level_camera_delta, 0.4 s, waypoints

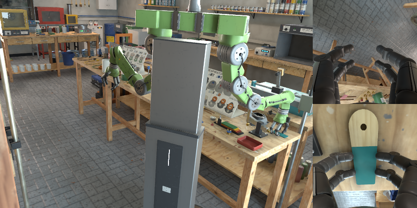R 817 757 1489, 1 100 1, 81 -1 59, 38, tips 18 -27 130, 18 27 130, -18 27 129, -18 -27 130. L -301 554 1726, -23 95 21, -91 -29 31, 44, tips 18 30 146, 18 -30 146, -18 -30 147, -18 30 146. Base. Camera 1574, 2 37 93, 100 -5 0

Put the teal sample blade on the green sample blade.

R499476499500500500485t500503499i500495498m500495498r500505499 L501500500500500500501t500500500i500500500m500499500r500500500 B500500500
